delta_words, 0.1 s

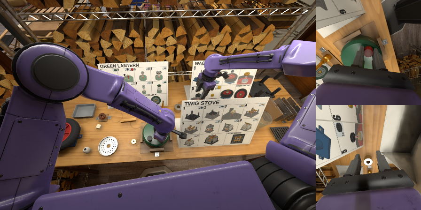R 248 541 435, 0 100 0, 28 0 -96, 46. L 25 615 196, 0 100 -1, -55 0 -84, 27. Base. Camera 714, 0 84 55, 100 0 0

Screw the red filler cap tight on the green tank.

R right 0 L left 1 cw 5 close 26 B500500500
